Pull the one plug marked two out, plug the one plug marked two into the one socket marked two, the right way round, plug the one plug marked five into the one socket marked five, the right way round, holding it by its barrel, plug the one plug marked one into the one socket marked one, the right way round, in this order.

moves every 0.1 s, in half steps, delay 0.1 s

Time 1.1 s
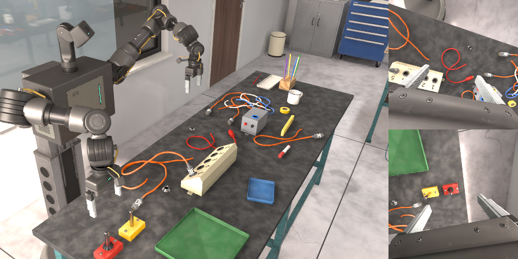C530 R439700473500600500451500413110e379620484 L510690686500600500549500587110e465609728

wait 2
L501502504499502499500
L503506511496504498500
L504510521492504497500
L507514527487506495500e481524541
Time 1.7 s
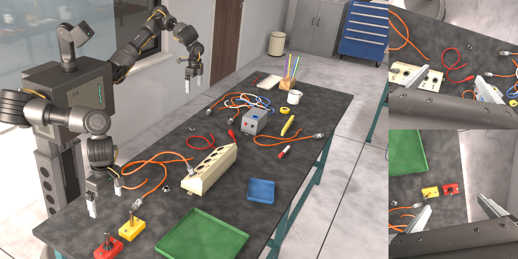C530 R439700473500600500451500413110e379620484 L510691688501600497551502586110e464612731

L506520533486510494500e478530546
L506528533485514493500e476544553
L508538528480518491500e478562560
L511550520479522490500e482576562
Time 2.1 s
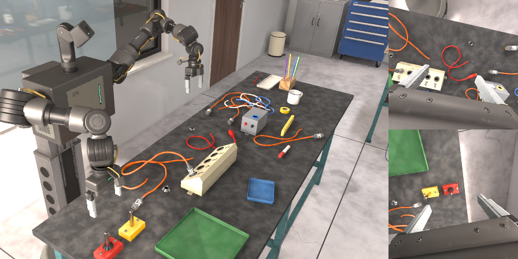C530 R439700473500600500451500413110e379620484 L512696694505599486558508581110e460617739

L513562510475526488500e487592559
L514572495473530487500
L516582473473536484500e505620540
L517584448475540480500e517628523
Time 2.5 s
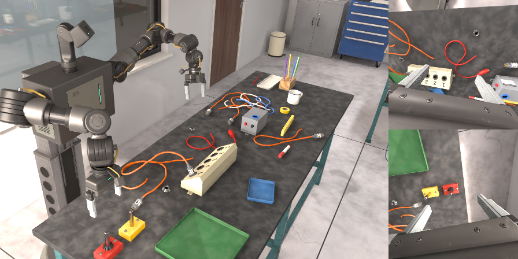C530 R439700473500600500451500413110e379620484 L515712693509593464577517562110e458643753

L517586420475546477500e530638508
L518578394475550474500e538630488
L514570370475554471500e553620466
L510554355478554468500e562604446
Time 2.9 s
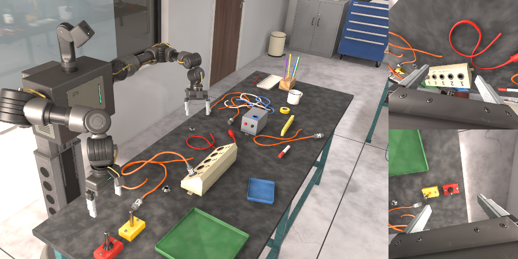C530 R439700473500600500451500413110e379620484 L518729673508583444596509527110e466671751

L506538339482558464500e569590428
L499524334485558462500e568574418
L492510336487556460500e567556411
L485500343488554462500e564538408
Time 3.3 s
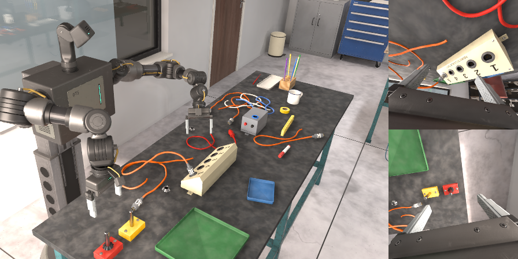C530 R439700473500600500451500413110e379620484 L519735642503574433599487490110e477685739

L479490354491550462500e560522406
L477484367494546462500e551510412
L475482385494542465500e543500420
L477482403495536469500e535496427
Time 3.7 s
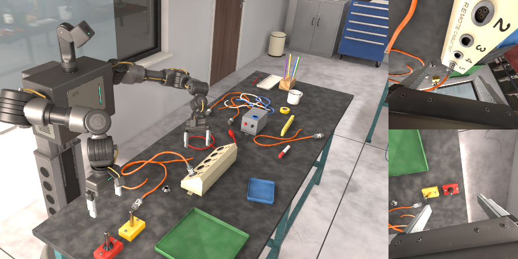C530 R439700473500600500451500413110e379620484 L515733611498570429581459457110e490690718

L478484422496530473500e528494437
L483486442499522479500e522490448
L487490460499516484500e515490466
L492494480500508492500
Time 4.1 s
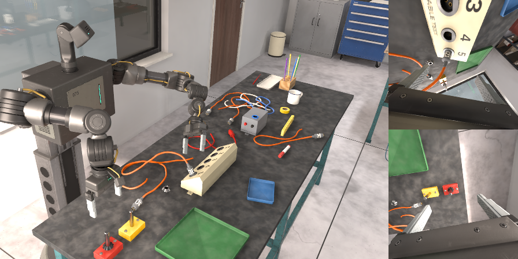C530 R439700473500600500451500413110e379620484 L511730596496570428562445443110e497689705

hold
hold
hold
L500500500
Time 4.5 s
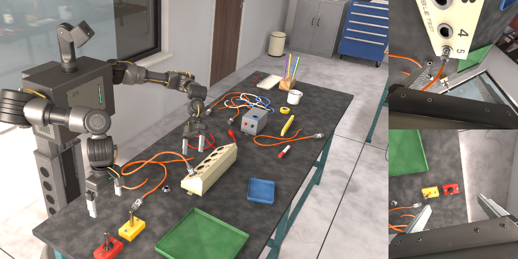C530 R439700473500600500451500413110e379620484 L510729594496570429559444442110e498688703

L499506499500502500460
L499530499500502500460
L500552500500500500460
L500562500500500500464
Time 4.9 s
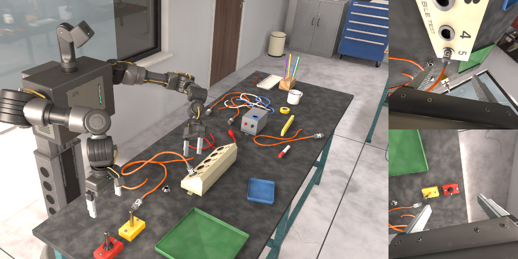C530 R439700473500600500451500413110e379620484 L510734594495570429559444441083e498690702

L500558500
L500536500
hold
hold
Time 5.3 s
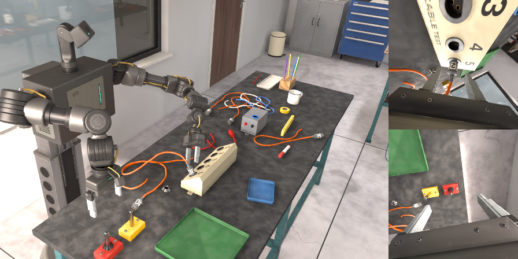C530 R439700473500600500451500413110e379620484 L510743594495570429559444441055e496695702

hold
L499516484
L498532469
L498534463
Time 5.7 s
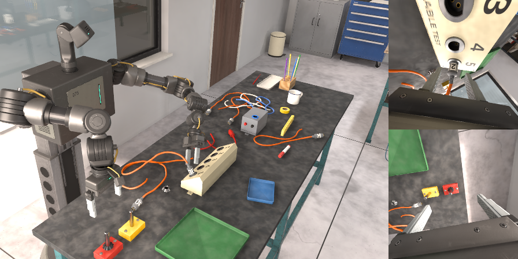C530 R439700473500600500451500413110e379620484 L510745592495570429558444441055e496696701

L499526467
L499520479
L497514489
L497506494
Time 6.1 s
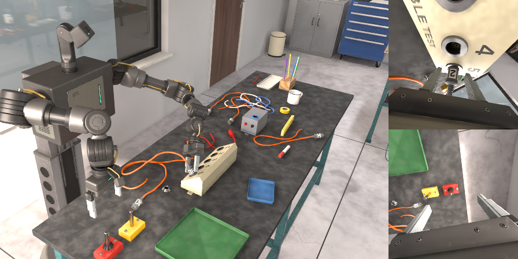C530 R439700473500600500451500413110e379620484 L510751586495570429559444441055e496700695

hold
hold
L500500500497500500460
L500500500497500500460
L500500500500500500460
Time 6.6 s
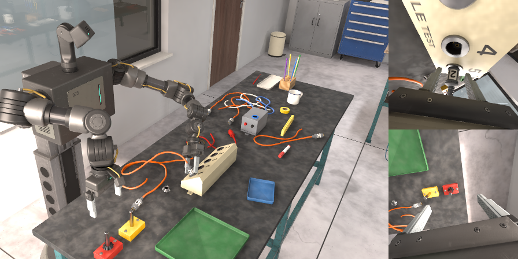C530 R439700473500600500451500413110e379620484 L510751585495569428559444442055e496701694

L500498500500500500460
L500498500500500500472
hold
hold
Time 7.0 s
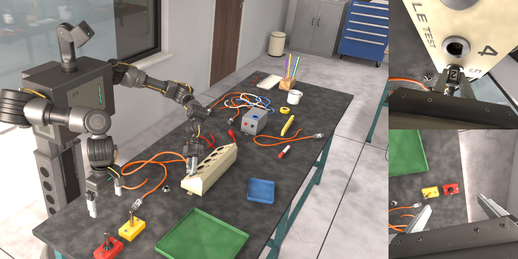C530 R439700473500600500451500413110e379620484 L510752585495569428559444442027e496701694

L497490503
L491484505
L486474508
L481464512
L476454515
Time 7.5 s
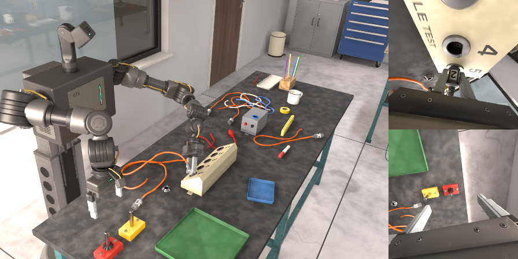C530 R440701472499600500451500413110e379620484 L509751585496570429559444441027e496700695

L477446517
L494434514
L515432513
L538426528
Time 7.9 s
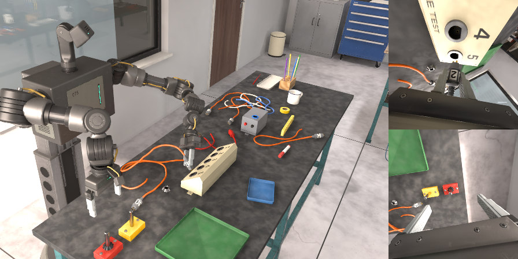C530 R439700473500600500451500413110e379620484 L506741588496569428558443442027e497697698

L549426548
L552442572
L556458587e490458556
L555484594e483470560
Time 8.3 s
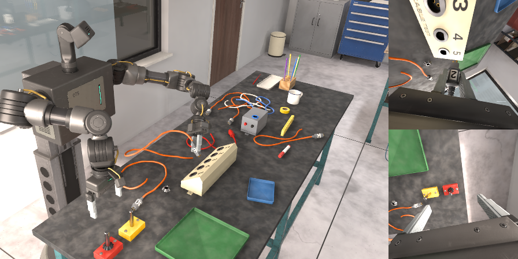C530 R439700473500600500451500413110e379620484 L517726600496569428558443442027e497685708

L555504594e478484558
L552528592e476492553
L546546586
L535562569
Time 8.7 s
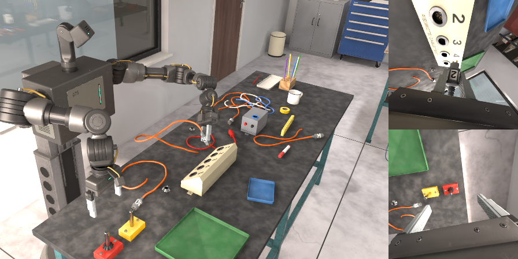C530 R439700473500600500451500413110e379620484 L527727618495569428558443442027e493682717

L523570550
L509566527
L503554514
L498532504
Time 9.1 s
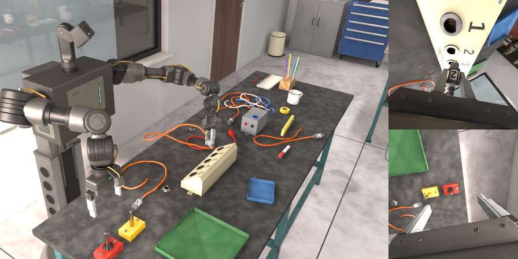C530 R439700473500600500451500413110e379620484 L533740629495569428558443442027e490686721

hold
hold
L500498500499500501500
L500498500
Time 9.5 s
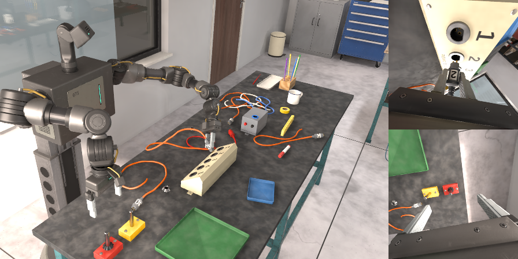C530 R439700473500600500451500413110e379620484 L532744630495569428558443442027e490687721

hold
hold
hold
hold
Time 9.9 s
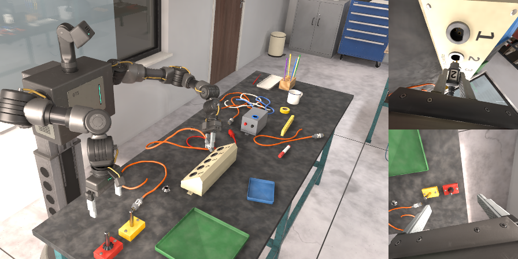C530 R439700473500600500451500413110e379620484 L532744630495569428559443442027e490688722

hold
hold
hold
hold
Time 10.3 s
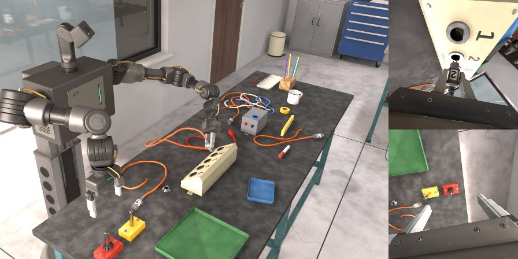C530 R439700473500600500451500413110e379620484 L532744630495569428559443442027e490688722

hold
hold
hold
L504508496
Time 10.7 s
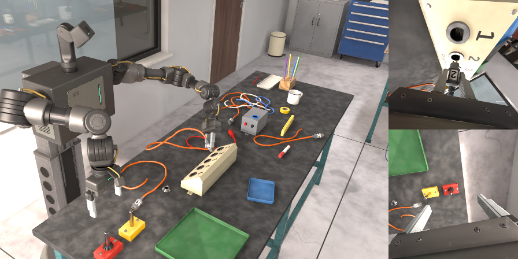C530 R439700473500600500451500413110e379620484 L532744630495569428559443442027e490688722

L507516493501500501500
L509520492
L510516493
L509516495
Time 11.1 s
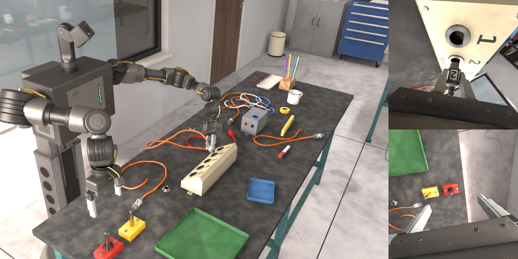C530 R439700473500600500451500413110e379620484 L534747629495569428559444442027e491689719

L511518492
L514522492
L514524492
L517528489
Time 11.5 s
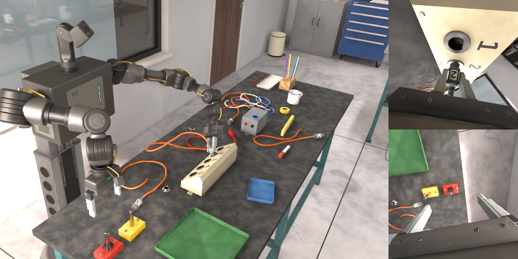C530 R439700473500600500451500413110e379620484 L535749628494569428559444442027e492690717

L517530489
L516524490
L511518495
L504506499
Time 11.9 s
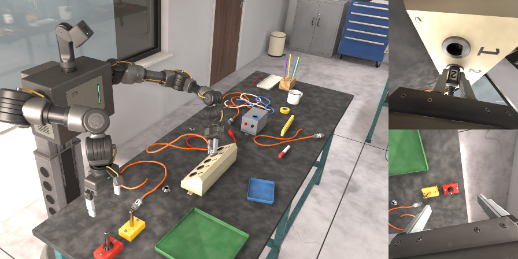C530 R438700473500600500451500413110e379620484 L536751627494569428559444442027e492691714

L499496501
L497494503
hold
hold
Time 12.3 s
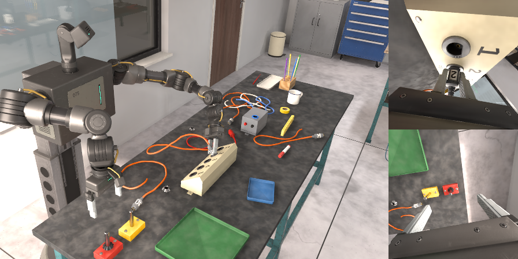C530 R440700473500600500451500413110e379620484 L536752627495569428559444442027e492691716

hold
L499494501500500500528
hold
L497494500
